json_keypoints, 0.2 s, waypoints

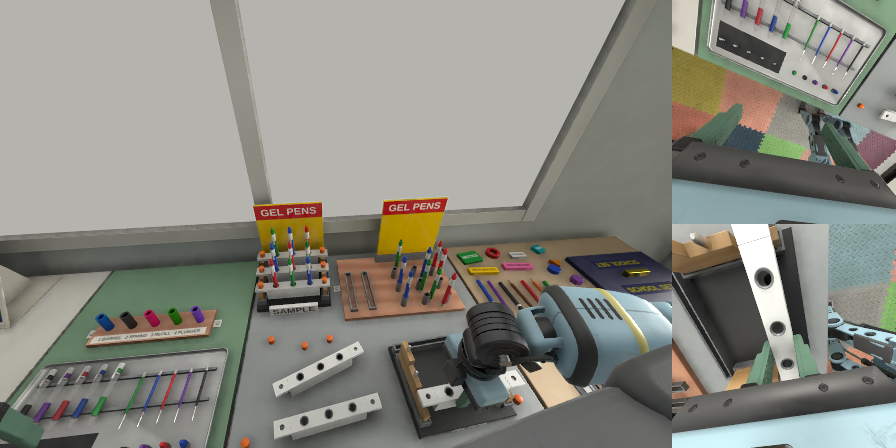R 263 -317 74, 0 0 -100, -100 10 0, 27. L 327 382 237, 1 1 -100, 0 -100 -1, 110. Base. Head -16 36. Camera 120 -24 648, 78 -22 -59, -27 -96 0
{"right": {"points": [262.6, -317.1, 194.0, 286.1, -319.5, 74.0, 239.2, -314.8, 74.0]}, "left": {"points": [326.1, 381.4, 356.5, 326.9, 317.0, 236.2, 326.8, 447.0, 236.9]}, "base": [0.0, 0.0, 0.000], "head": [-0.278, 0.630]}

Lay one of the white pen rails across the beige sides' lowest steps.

{"right": {"points": [263.0, -315.4, 184.0, 282.7, -317.2, 64.2, 245.6, -313.9, 63.8]}, "left": {"points": [327.1, 381.6, 356.1, 327.1, 316.6, 236.1, 327.0, 446.6, 236.1]}, "base": [-0.2, 0.5, 0.000], "head": [-0.279, 0.631]}
